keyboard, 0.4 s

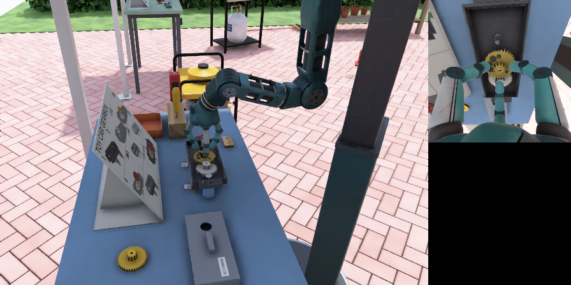R -22 602 920, 0 100 0, 92 0 -40, 43, tips 0 -30 153, 26 15 152, -26 15 153. Base. Camera 727, 1 54 84, 100 -1 0

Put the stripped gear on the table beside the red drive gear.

> f14 x18 thumb 0 6 0 index -3 -2 0 middle 4 -2 0
